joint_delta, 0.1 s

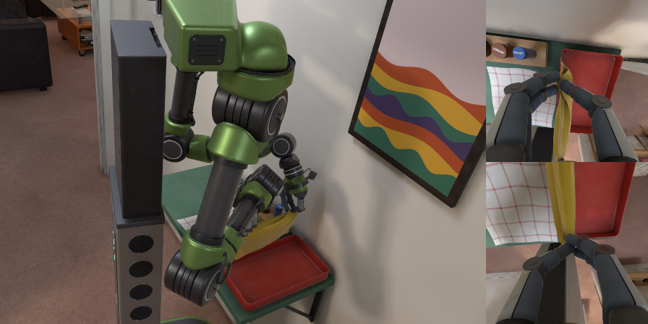R joints -45 -31 135 34 -82 122, 193 -27 1002, 0 -1 -100, 25 -97 1, 0, tips 0 3 142, 12 6 147, -12 17 145. L joints -29 -13 122 23 -74 130, 389 24 1002, 17 5 -98, 26 -97 0, 0, tips 0 -3 142, 12 -19 146, -12 -19 146. Torso joints 782. Base. Camera -227 -966 1929, 32 77 -56, 94 -30 13

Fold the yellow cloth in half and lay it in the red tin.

Rt500510494i500483492m500496499 Lt500491495i500509497m500512496
